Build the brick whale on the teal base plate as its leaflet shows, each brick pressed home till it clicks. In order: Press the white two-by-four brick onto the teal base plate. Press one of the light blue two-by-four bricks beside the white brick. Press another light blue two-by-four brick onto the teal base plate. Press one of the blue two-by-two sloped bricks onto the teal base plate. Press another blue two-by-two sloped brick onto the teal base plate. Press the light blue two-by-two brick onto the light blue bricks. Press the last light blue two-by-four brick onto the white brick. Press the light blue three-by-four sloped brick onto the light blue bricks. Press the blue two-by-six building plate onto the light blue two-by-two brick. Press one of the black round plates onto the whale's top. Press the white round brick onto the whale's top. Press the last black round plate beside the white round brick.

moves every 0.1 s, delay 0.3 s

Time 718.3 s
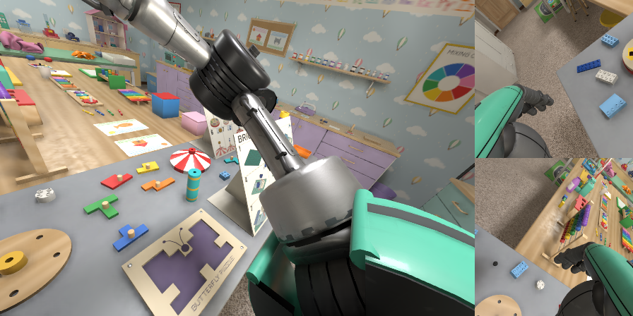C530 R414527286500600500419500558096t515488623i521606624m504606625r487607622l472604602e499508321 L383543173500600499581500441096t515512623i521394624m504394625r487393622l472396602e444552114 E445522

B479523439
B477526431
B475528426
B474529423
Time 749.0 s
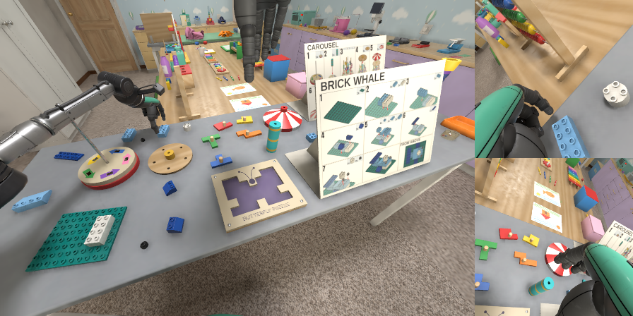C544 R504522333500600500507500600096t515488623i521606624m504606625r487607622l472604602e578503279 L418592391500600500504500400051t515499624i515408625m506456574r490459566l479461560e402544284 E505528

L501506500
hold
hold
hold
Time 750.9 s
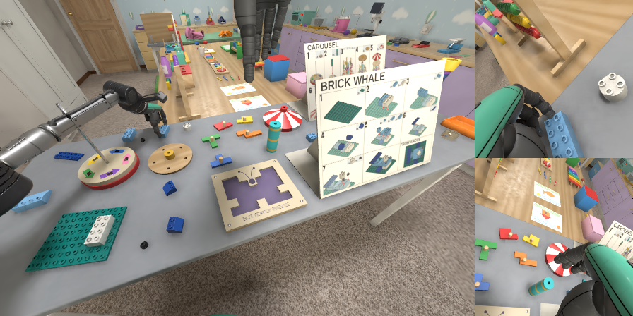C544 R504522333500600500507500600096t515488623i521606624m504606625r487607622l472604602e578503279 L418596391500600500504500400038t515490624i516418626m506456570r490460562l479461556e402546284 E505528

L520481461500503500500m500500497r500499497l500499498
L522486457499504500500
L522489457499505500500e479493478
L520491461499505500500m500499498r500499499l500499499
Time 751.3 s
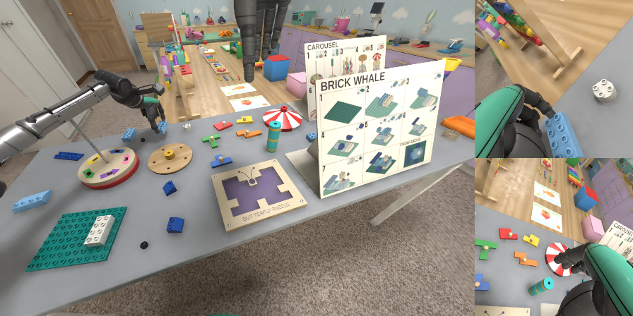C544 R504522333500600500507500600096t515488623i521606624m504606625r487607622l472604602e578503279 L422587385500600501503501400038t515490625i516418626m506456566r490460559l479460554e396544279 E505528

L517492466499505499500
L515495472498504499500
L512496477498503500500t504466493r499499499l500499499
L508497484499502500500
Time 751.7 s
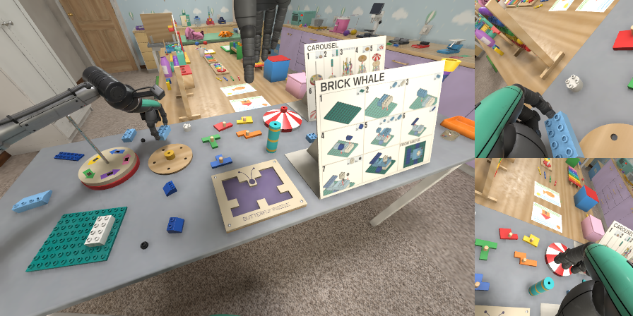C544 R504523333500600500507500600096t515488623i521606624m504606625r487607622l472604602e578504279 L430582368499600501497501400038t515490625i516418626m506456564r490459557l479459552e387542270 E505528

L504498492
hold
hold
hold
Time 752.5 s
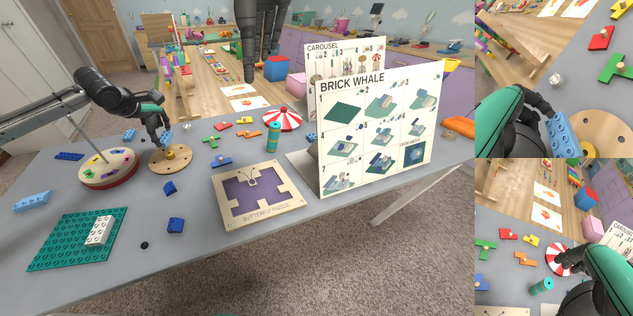C544 R504523333500600500507500600096t515488623i521606624m504606625r487607622l472604602e578504279 L436580358500600500492500400038t516490625i516418626m506455563r490457556l478458551e384541266 E505528

B459470554
B453466563
B450463567
B450462568
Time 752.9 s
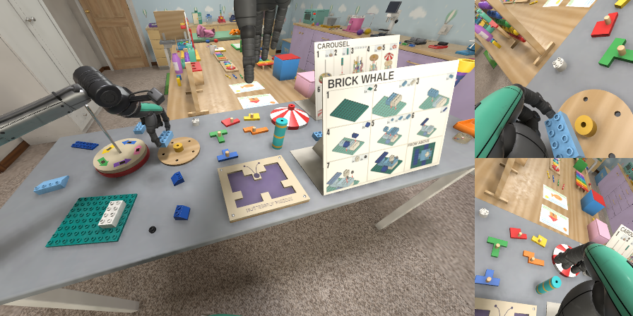C544 R504523333500600499507501600096t515488623i521606624m504606625r487607622l472604602e578503278 L436580358500600499492499400038t516490625i516418626m506455563r490457556l478458551e384541265 E505528

B452464565
B457468558
B464474547
B474482534
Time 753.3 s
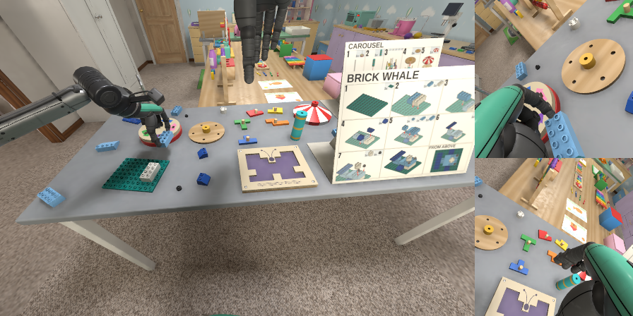C544 R504523333501600500507500600096t515488623i521606624m504606625r487607622l472604602e578504279 L436580358500600500492500400038t516490625i516418626m506455563r490457556l478458551e384541266 E505528

B486491519
hold
hold
hold
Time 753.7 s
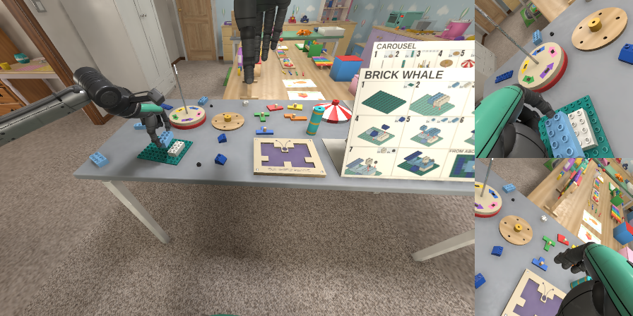C543 R504522333500600500507500600096t515488623i521606624m504606625r487607622l472604602e578504280 L436580359500600500492500400038t516490625i516418626m506455563r490457556l478458551e383541267 E505528

hold
R501496498 L500497500
R500487500 L498497508500502500500
R499475501 L496497518500505500500
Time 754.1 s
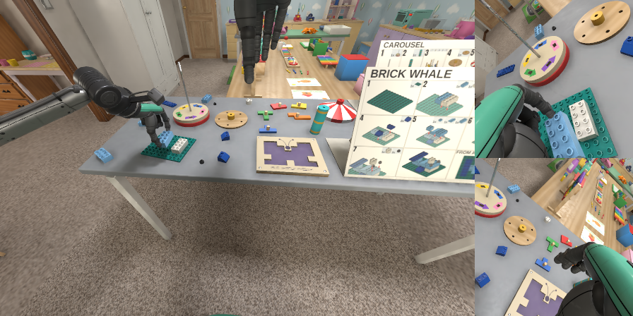C544 R504523333500600499507500600096t515488623i521606624m504606625r487607622l472604602e578503278 L436580358500600500492500400038t516490625i516418626m506455563r490457556l478458551e384541265 E505528

R499466501 L494504524500508500500
R499463500 L494515523500511500500
R500467500 L496523515500511500500
R500473500 L498524507501509500500
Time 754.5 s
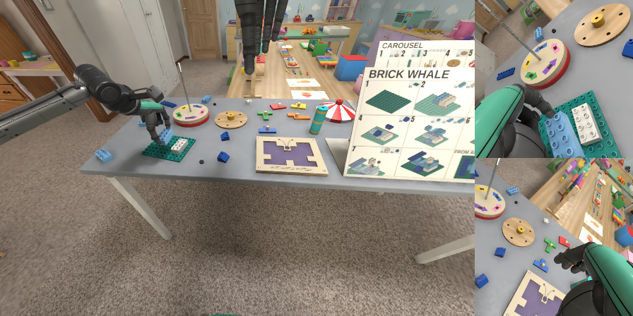C544 R504518333500600500507500600096t515488623i521606624m504606625r487607622l472604602e576501278 L435579362500600500489500401038t516490625i516418626m506455563r490457556l478458551e385541268 E505528

R500485500 L499521501501506500500
R500494500 L500516500
L500509499
hold
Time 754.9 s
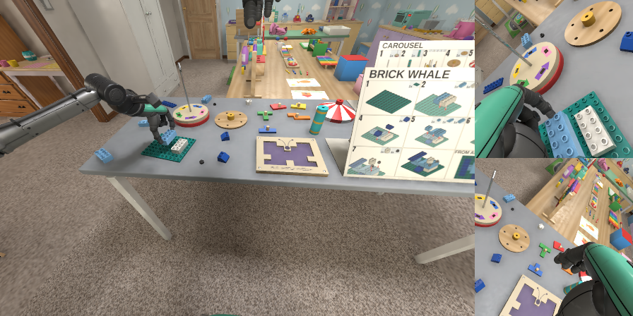C544 R504504333500600500507500600096t515488623i521606624m504606625r487607622l472604602e571496276 L433587368500600499475499403038t516490625i516418626m506455563r490457556l478458551e388544271 E505528

L500500500
hold
L501500500
L503502500
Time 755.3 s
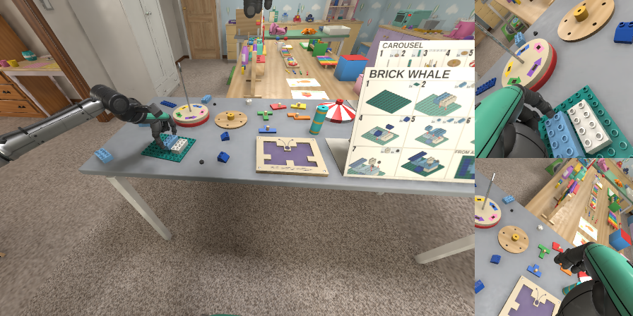C544 R504503333500600500507500600096t515488623i521606624m504606625r487607622l472604602e571495276 L433592368500600500472500404038t516490625i516418626m506455563r490457556l478458551e387546270 E505528

L504505500
L503505500
L501504500
L500503500
L500504500
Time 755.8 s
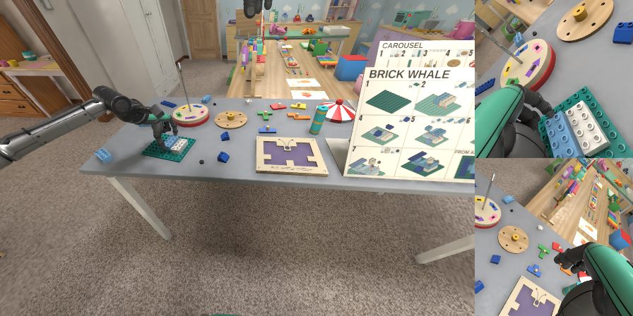C544 R504503334500600500507500600096t515488623i521606624m504606625r487607622l472604602e571495276 L434593369500600500472500404038t516490625i516418626m506455563r490457556l478458551e388546271 E505528

hold
hold
hold
L500503500
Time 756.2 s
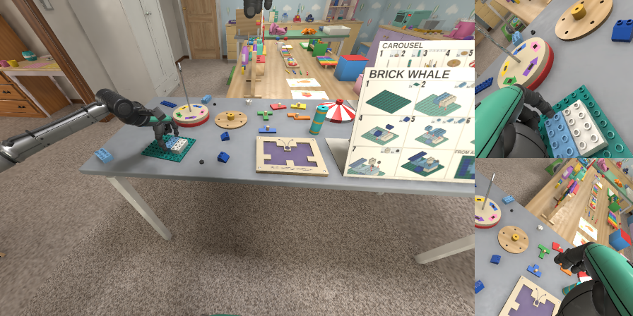C544 R504503334500600500507500600096t515488623i521606624m504606625r487607622l472604602e571495276 L434594369500600500473500404038t516490625i516418626m506455563r490457556l478458551e388547271 E505528

R500500500 L500506500
L500510500
L500514500500500500500
L500517500
L500518500t501465493
L500517500
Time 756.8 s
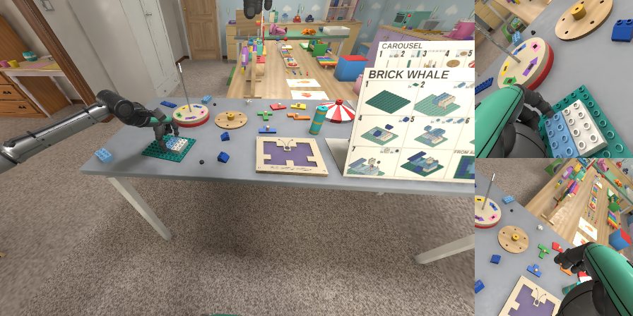C544 R504503334500600500507500600096t515488623i521606624m504606625r487607622l472604602e571495277 L434595369500600501473501404038t516490625i516418625m506455563r490457556l478458551e388547271 E505528

L500517499
L499518499
L499519499
hold
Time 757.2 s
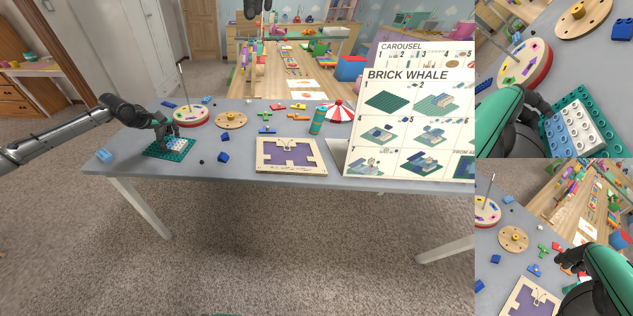C543 R504503334500600500507500600096t515488623i521606624m504606625r487607622l472604602e570495277 L434596370500600502473502404039t516491624i516419625m506455563r490457556l478458551e388548271 E505528

L499519500
hold
hold
L499503501t502473496i502525495
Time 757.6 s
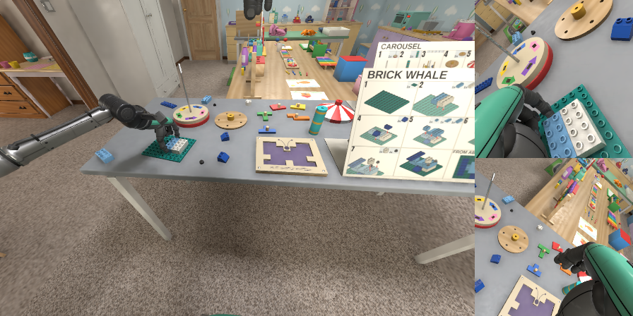C543 R504503334500600500507500600096t515488623i521606624m504606625r487607622l472604602e570495277 L434596370500600502473502404039t515491624i516419625m506455563r490457556l478458551e388548272 E505528

L500503500t500491500i500509500
L500502500t500501500i500500501
L500498498t500501500i500499500
L499489498t500501500i501498500
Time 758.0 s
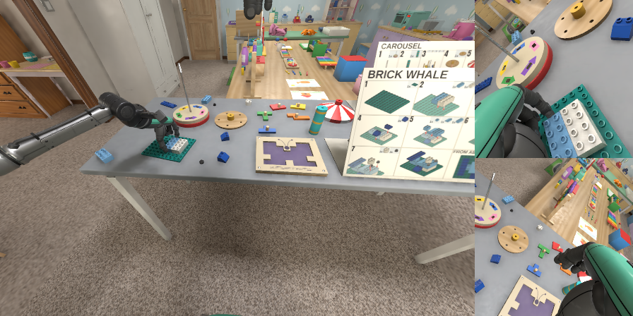C544 R504503333500600500507500600096t515488623i521606624m504606625r487607622l472604602e571495277 L434596369500600500473500404039t515492624i516419625m506455563r490457556l478458551e388548271 E505528

L497478499t500502500i500498500
L484472497500501500500t500504500i500494500m500500502r500501501l500501501
L469474494500503500500t500506500i500491500m500501506r501503503l500500503
L455483490500506500500t500504500i500493500r500502506l500501504
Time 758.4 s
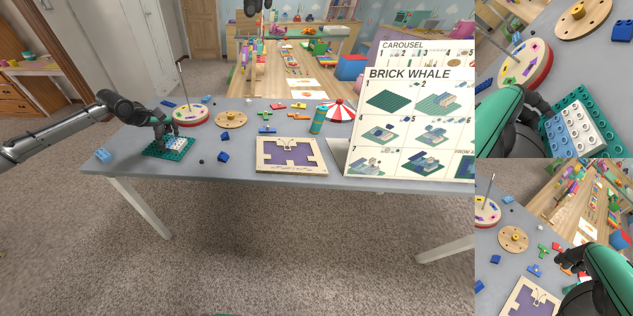C544 R504503333500600500507500600096t515488623i521606624m504606625r487607622l472604602e571495276 L434593369500600500473500404043t515494624i516417625m506455563r490457556l478458551e388547271 E505528

L448491489500508500500m500500506l501502506
L444497488500509500500m500500506r500500503
L444499489500510500500t500499500r500500502l500501502
L444501488499510500500r500500502l500500502
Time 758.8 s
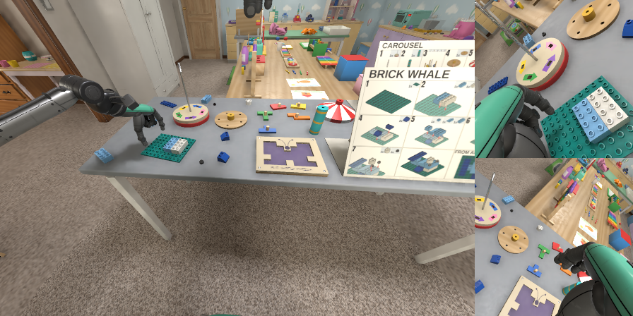C544 R504503333500600500507500600096t515488623i521606624m504606625r487607622l472604602e571495276 L421584366500600501467501406052t515499624i516408626m506456568r490460560l478459554e384544266 E505528

L445501489499509500500m500500501r500500502e494493489
L448501489500509500500i499500500m500500501r500500502e496494494
L453502491500509500500r500500502
L462505492500509500500l501501501
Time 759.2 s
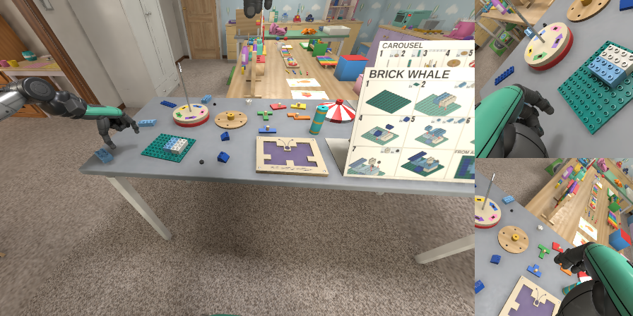C544 R504503333500600500507500600096t515488623i521606624m504606625r487607622l472604602e571495276 L398584361500600500455500411052t515499624i516408626m506456573r490460563l478460558e379542258 E505528

L470509494500508500500
L481512496500505501500
L490513498
L498509499
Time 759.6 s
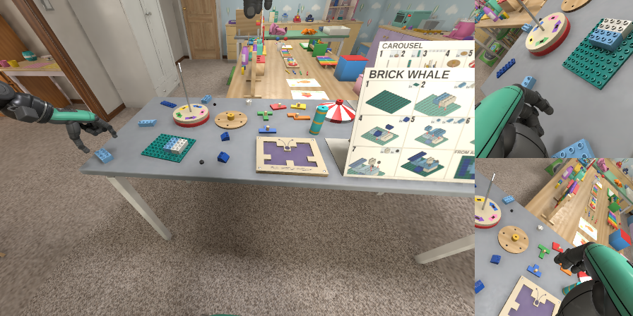C544 R504503333500600500507500600096t515488623i521606624m504606625r487607622l472604602e571495276 L380585357500600500444500417051t515499624i515408626m506456574r490460566l478461559e379541257 E505528

L500504499500500500500
hold
hold
L499505500t500497500i500501500
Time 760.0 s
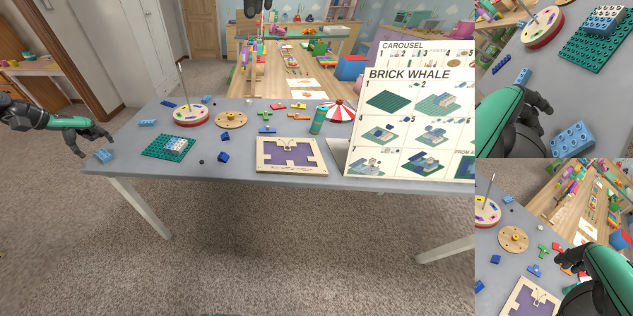C544 R504503333500600500507500600096t515488623i521606624m504606625r487607622l472604602e571495276 L376590356500600500441500419051t515499624i515408626m506456574r490460566l479461560e379542258 E505528

L498511500t500491500i500507500
L498514500t500488500i500511500
L500513500t500488500i500510500
L500510500t500501500
